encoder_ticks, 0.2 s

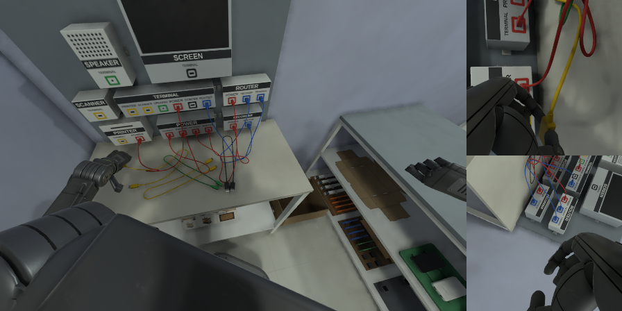R joints -18 65 25 118 99 -39 -103, 502 -360 1118, 90 -8 -42, 9 100 0, 13, tips 15 22 90, 15 57 91, 6 36 62, -8 34 55, -18 33 50. L joints -43 35 42 115 26 -46 -23, 305 596 919, 4 64 -76, -100 7 1, 6, tips 18 -26 90, 15 -51 92, 6 -38 52, -8 -37 47, -19 -35 43. Torso joints 796. Base. Head 21 52. Camera 121 26 1459, 58 22 -79, 35 -94 0
1844,2792,2336,3390,3178,1599,873,13,15,22,90,15,57,91,6,36,62,-8,34,55,-18,33,50,1563,2452,2525,3354,2341,1528,1788,6,18,-26,90,15,-51,92,6,-38,52,-8,-37,47,-19,-35,43,796,0,0,2048,2281,2640

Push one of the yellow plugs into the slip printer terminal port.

1844,2793,2336,3390,3178,1599,875,13,15,21,90,15,58,91,6,36,62,-8,34,55,-18,33,49,1465,2562,2549,3267,2557,1664,1645,0,18,-38,84,17,-40,85,6,-38,52,-8,-37,47,-18,-35,43,795,0,0,2048,2281,2640
